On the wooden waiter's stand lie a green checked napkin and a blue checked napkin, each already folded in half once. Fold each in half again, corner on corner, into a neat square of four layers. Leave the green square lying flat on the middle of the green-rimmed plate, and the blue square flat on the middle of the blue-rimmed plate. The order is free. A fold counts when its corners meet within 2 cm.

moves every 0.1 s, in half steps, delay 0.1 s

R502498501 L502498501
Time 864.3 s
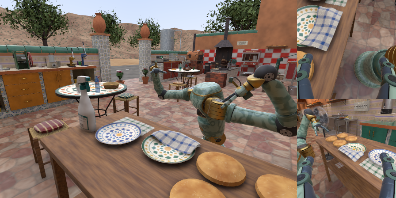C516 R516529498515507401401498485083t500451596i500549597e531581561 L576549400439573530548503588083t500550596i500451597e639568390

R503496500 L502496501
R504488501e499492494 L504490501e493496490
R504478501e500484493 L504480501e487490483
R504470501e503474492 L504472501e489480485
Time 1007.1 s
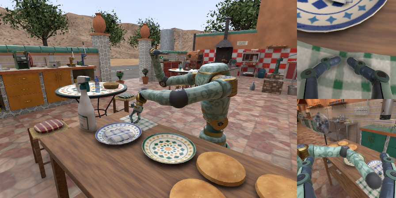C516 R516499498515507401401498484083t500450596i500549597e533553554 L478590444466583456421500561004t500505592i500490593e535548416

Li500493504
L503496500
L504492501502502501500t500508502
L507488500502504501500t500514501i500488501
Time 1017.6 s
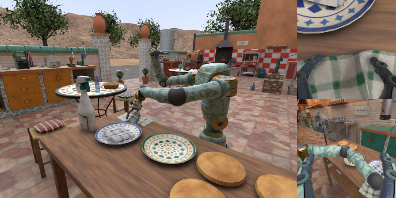C516 R516499498515507401401498484083t500450596i500549597e533553554 L477587447466583456422502563056t500534597i500466597e533546419

L509486521503492500500i500512500
L511492523503490500500t500497500i500511500
L513496524503488500500t500496500i500505500
L513498524503490500500t500494500i500504500
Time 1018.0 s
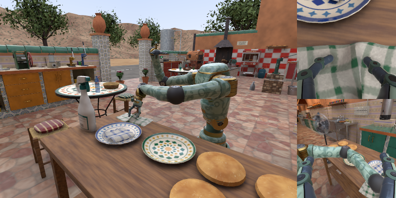C516 R516499499515507401401498484083t500450596i500549597e533553554 L479585452470584455418501558037t500527597i500479597e532545422

L512500521503492500500
L510502517503492500500t500495500
L508502513503494500500t500497499i500505499
L506504509503496500500t500490497i500515495
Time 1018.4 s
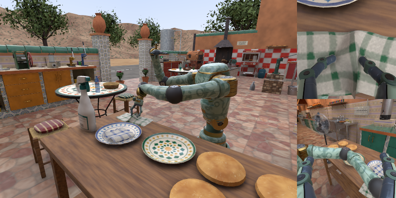C516 R516499499515507401401498484083t500450596i500549597e533553554 L481585457473585455415500552028t500521597i500482597e532546426

L507506505t500498500i500499500
L506506502i500496501
L503506500
L503506500
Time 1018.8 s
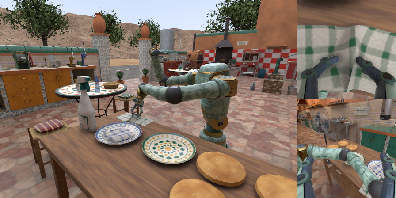C516 R516499499515507401401498484083t500450596i500549597e533553554 L481586458474586455414500551022t500518596i500484596e531547427

L503504500
L501504498
L502506497
L502508497
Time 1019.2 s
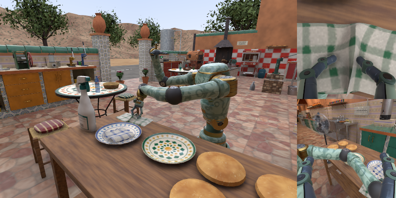C516 R516499499515507401401498484083t500450596i500549597e533553554 L481588458474586456414500551025t500518596i500482597e531547427

L503508500
L503508500
L504508498
L504506498
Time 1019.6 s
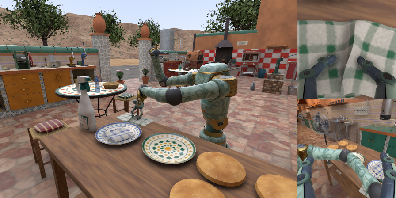C516 R516499499515507401401498484083t500450596i500549597e533553554 L481590458473585455414500551025t500518596i500482596e532548427

hold
L501506498
Li500499501
Li500499501
L501498498500500500500
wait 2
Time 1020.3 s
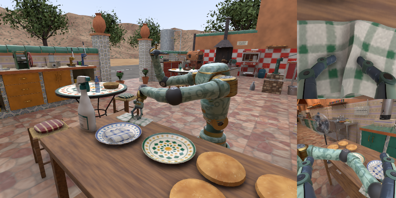C516 R516499499515507401401498484083t500450596i500549597e533553554 L481590458473585455414500551025t500518596i500482597e532548427

L504500498
Lt500504500i500496500
L504502498t500517500i500482500
L504506498501500498500t500522499i500477499
Lt500521498i500475498
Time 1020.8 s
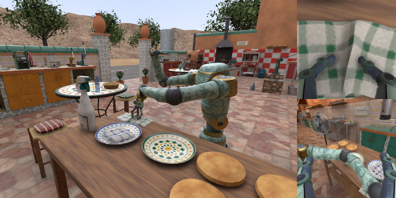C516 R516499499515507401401498484083t500450596i500549597e533553554 L481590458473585455414500551031t500522596i500480597e532548427

Lt500516498i500476498
Lt500509498i500480497
Lt500501500i500486497
Lt500497501i500491498
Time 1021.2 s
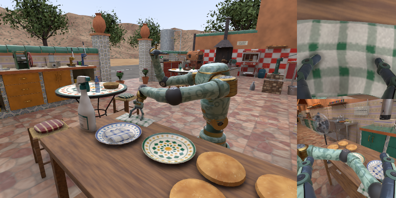C516 R516499499515507401401498484083t500450596i500549597e533553554 L481590458474586455414501551073t500543595i500460596e532548427

Lt500490502i500505502
Lt500484502i500519504
L502502497501500498500t500495501i500508502
Lt500496501i500508501
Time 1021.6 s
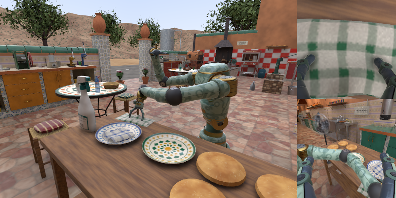C516 R516499499515507401401498484083t500450596i500549597e533553554 L481590458473586456414500551073t500540596i500457596e532549427

L502504497498498499500
hold
L502504497500500500500i500503501
Lt500497501i500510501
